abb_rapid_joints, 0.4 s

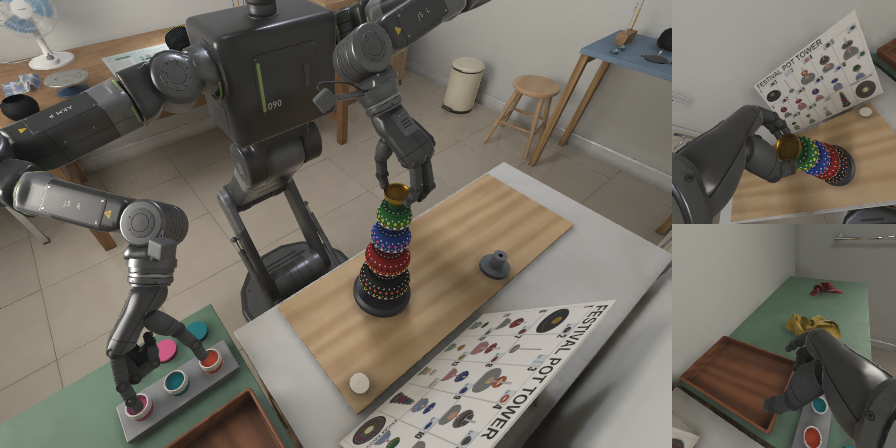R joints 38 84 -46 123 29 -79 142, 454 -463 997, 63 10 -77, 13 -99 -2, 58, tips 15 -3 124, 15 97 125, 6 44 74, -10 41 66, -21 39 59. L joints 121 12 -103 104 80 -83 101, 449 -20 1112, 0 0 -100, -99 -16 0, 39, tips 15 -20 124, 24 -74 126, 6 -74 125, -10 -40 59, -21 -40 54. Torso joints 324. Base. Camera 749 -382 1515, -55 41 -73, 61 79 -1
T_ROB_R: MoveAbsJ [37.8,83.8,-46.3,123.4,29.3,-79.0,142.2], vmax, fine, tool0;
T_ROB_R: g_MoveTo 58.4;
T_ROB_R: Set_thumb [15.4,-3.0,124.2];
T_ROB_R: Set_index [14.7,97.4,125.1];
T_ROB_R: Set_middle [6.2,43.5,74.2];
T_ROB_R: Set_ring [-9.7,40.6,66.4];
T_ROB_R: Set_little [-21.4,39.4,59.1];
T_ROB_L: MoveAbsJ [120.9,12.4,-103.1,104.0,79.8,-83.4,100.9], vmax, fine, tool0;
T_ROB_L: g_MoveTo 39.2;
T_ROB_L: Set_thumb [14.7,-19.7,124.2];
T_ROB_L: Set_index [24.2,-73.9,125.6];
T_ROB_L: Set_middle [6.5,-73.8,125.0];
T_ROB_L: Set_ring [-9.5,-40.1,59.4];
T_ROB_L: Set_little [-21.2,-39.7,53.9];
Set_torso [324.0];
Set_base [0.0,0.0,0.0];

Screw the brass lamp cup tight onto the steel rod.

T_ROB_R: g_MoveTo 58.6;
T_ROB_R: Set_thumb [15.4,-3.1,124.2];
T_ROB_R: Set_index [14.8,97.4,125.1];
T_ROB_R: Set_middle [6.3,43.5,74.3];
T_ROB_R: Set_ring [-9.7,40.6,66.6];
T_ROB_R: Set_little [-21.2,39.4,59.2];
T_ROB_L: MoveAbsJ [120.5,13.7,-102.7,105.0,78.9,-81.5,97.4], vmax, fine, tool0;
T_ROB_L: g_MoveTo 24.3;
T_ROB_L: Set_thumb [16.8,-41.9,119.1];
T_ROB_L: Set_index [22.8,-61.6,123.3];
T_ROB_L: Set_middle [6.2,-62.4,121.9];
T_ROB_L: Set_ring [-10.5,-41.8,56.3];
T_ROB_L: Set_little [-21.2,-40.6,51.6];
Set_base [-0.1,0.0,0.0];
